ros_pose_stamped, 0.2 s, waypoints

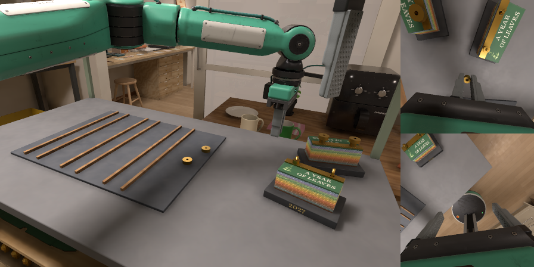R 498 -60 334, 0 0 -100, 0 -100 0, 110. L 731 244 137, -1 0 -100, -87 -49 1, 15. Base. Camera 269 -131 387, 48 76 -43, 86 -51 4
right_pose: {position: {x: 0.4978, y: -0.0598, z: 0.3339}, orientation: {x: 1.000, y: 0.000, z: -0.001, w: 0.001}}
right_gripper: {position: 0.1100}
left_pose: {position: {x: 0.7311, y: 0.2442, z: 0.1366}, orientation: {x: 0.862, y: -0.507, z: -0.004, w: 0.002}}
left_gripper: {position: 0.0150}
base: {forward: 0.0000, left: 0.0000, turn_left: 0.000}

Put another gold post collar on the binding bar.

right_pose: {position: {x: 0.4976, y: -0.0597, z: 0.3342}, orientation: {x: 1.000, y: 0.000, z: -0.001, w: 0.001}}
left_pose: {position: {x: 0.7430, y: 0.1849, z: 0.1364}, orientation: {x: 0.871, y: -0.492, z: -0.002, w: 0.002}}
left_gripper: {position: 0.0071}
base: {forward: 0.0001, left: -0.0001, turn_left: 0.000}
